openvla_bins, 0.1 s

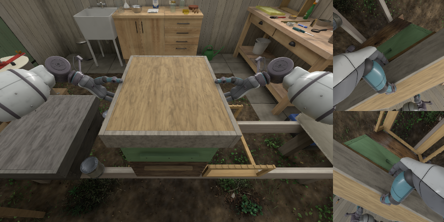R 243 -104 645, -100 0 1, 0 67 75, 78, tips 24 12 153, 30 110 155, 5 111 154. L -221 -107 643, 100 1 0, 1 -67 -75, 78, tips 22 -12 154, 29 -110 154, 5 -111 154. Base. Head 0 49. Camera 1418, 0 -66 -75

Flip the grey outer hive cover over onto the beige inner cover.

128 128 128 128 128 128 136 127 128 128 128 128 128 128 128 128 128 129 129 128 128 128 136 127 128 128 128 128 128 128 128 128 128 128 128 128 128
